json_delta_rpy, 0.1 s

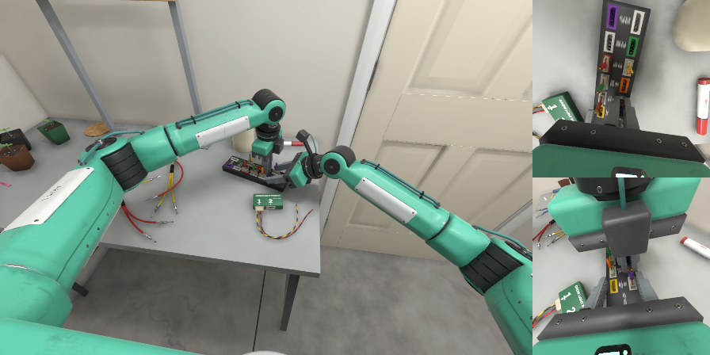R 645 62 35, 26 79 -56, 95 -31 0, 52. L 673 88 35, 1 1 -100, 95 -31 0, 7. Camera 131 12 532, 70 10 -71, 15 -99 0

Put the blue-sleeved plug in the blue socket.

{"left": {"position": {"x": 0.4, "y": 0.0, "z": 3.8}, "grip": 0.00}}
